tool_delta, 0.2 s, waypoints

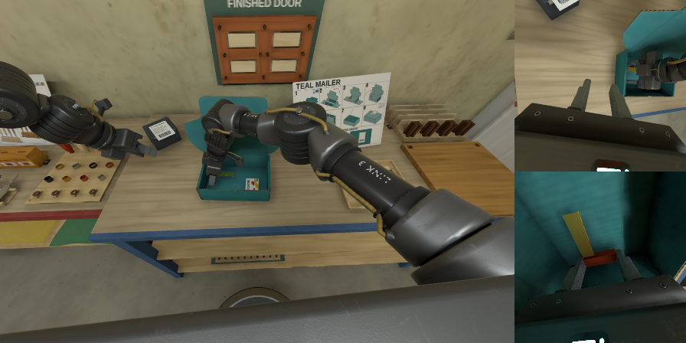R -171 591 446, -28 96 0, -2 -1 -100, 56. L -333 413 398, 24 88 41, 97 -18 -18, 35. Base. Camera 623, 0 78 62, 100 0 0

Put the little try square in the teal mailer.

R503501511501500500497 L500500499 B500500500
